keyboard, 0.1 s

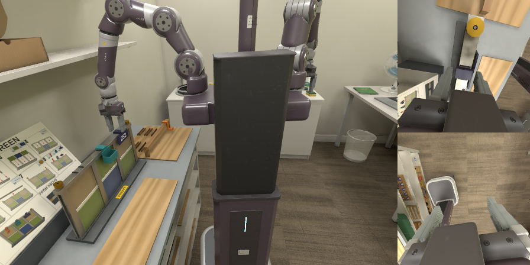R 503 350 1073, 0 100 0, 100 0 0, 94. L -393 420 873, -1 100 0, 99 1 -16, 46. Base. Camera 683, -2 47 88, 100 5 0

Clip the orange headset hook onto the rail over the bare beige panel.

L> d4 r10 w14 z3
